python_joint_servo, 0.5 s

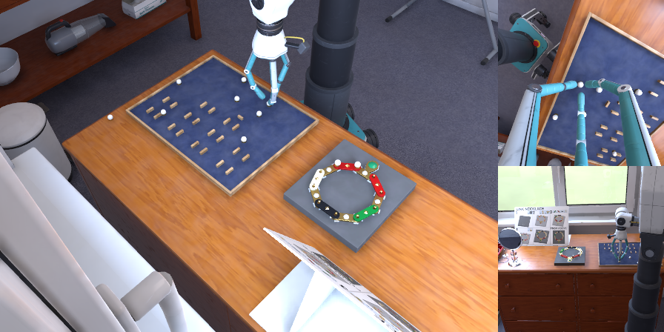R joints -33 20 2 132 18 -97 86, 213 -340 41, 0 0 -100, 27 -96 0, 20, tips 0 -17 199, 14 8 199, -14 9 200. Torso joints 548. Base. Camera 998 -736 837, -58 24 -78, 42 91 -3
arm.servo_j([-0.584, 0.352, 0.037, 2.305, 0.312, -1.695, 1.501])
arm.gripper.move(0.020)
arm.move_thumb(0.000, -0.017, 0.199)
arm.move_index(0.014, 0.008, 0.199)
arm.move_middle(-0.014, 0.009, 0.200)
torso.move(0.548)
base.move(0.000, 0.000, 0.000)

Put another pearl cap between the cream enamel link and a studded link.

arm.servo_j([-0.585, 0.344, 0.025, 2.265, 0.296, -1.654, 1.492])
arm.move_middle(-0.014, 0.008, 0.200)
